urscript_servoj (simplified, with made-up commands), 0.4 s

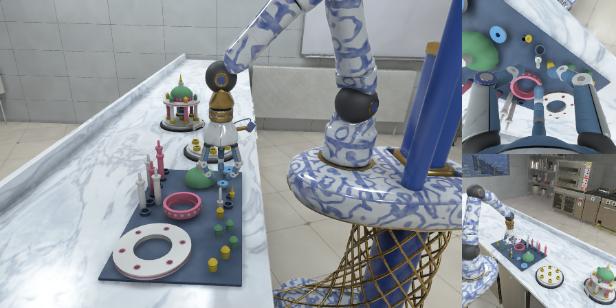R joints -42 22 -28 120 15 42 -88, 424 114 120, -1 0 -100, -3 100 0, 40, tips 0 -35 146, 22 12 147, -21 12 147. Torso joints 581. Base. Camera 389 849 509, 1 -91 -41, -100 -2 2
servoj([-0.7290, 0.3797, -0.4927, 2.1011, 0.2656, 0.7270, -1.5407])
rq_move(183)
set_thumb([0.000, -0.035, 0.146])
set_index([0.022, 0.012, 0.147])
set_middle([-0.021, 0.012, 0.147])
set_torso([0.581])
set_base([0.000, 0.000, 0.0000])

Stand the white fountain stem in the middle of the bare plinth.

servoj([-0.6947, 0.4328, -0.4545, 2.1169, 0.3105, 0.6539, -1.5775])
rq_move(220)
set_thumb([0.000, -0.024, 0.146])
set_index([0.011, 0.007, 0.145])
set_middle([-0.012, 0.007, 0.145])
